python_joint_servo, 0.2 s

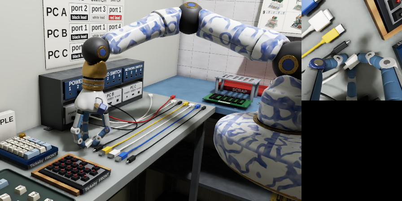R joints 11 72 70 89 -69 65 42, 514 288 16, 0 12 -99, 87 48 6, 24, tips 0 -19 147, 19 11 145, -16 9 146. Torso joints 510. Base. Camera -36 862 383, 50 -82 -29, -84 -54 6
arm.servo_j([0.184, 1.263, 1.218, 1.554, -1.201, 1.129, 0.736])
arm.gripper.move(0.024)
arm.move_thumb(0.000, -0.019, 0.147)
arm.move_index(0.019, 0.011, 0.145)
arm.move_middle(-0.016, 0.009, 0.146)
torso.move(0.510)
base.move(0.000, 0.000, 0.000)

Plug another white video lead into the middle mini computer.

arm.servo_j([0.327, 1.315, 1.281, 1.659, -1.224, 0.982, 0.702])
arm.gripper.move(0.009)
arm.move_thumb(0.000, -0.017, 0.146)
arm.move_index(0.018, 0.011, 0.145)
arm.move_middle(-0.012, 0.007, 0.145)
base.move(0.000, 0.000, 0.001)
